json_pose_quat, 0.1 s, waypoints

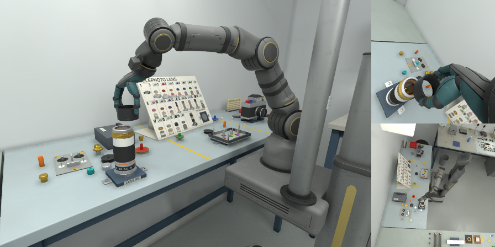R 304 475 196, 0 0 -100, 95 31 0, 51, tips 13 9 105, 20 73 105, 4 72 105. Base. Camera -222 712 314, 73 -63 -27, -65 -76 2
{"arm": {"position": [0.304, 0.475, 0.196], "rotation": [0.000, -0.587, -0.810, 0.002], "gripper": 0.051, "thumb": [0.013, 0.009, 0.105], "index": [0.020, 0.073, 0.105], "middle": [0.004, 0.072, 0.105]}, "base": [0.000, 0.000, 0.000]}

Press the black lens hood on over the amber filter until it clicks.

{"arm": {"position": [0.294, 0.498, 0.196], "rotation": [0.002, -0.577, -0.817, -0.001], "gripper": 0.037, "thumb": [0.017, 0.055, 0.088], "index": [0.018, 0.047, 0.101], "middle": [0.004, 0.047, 0.098]}}
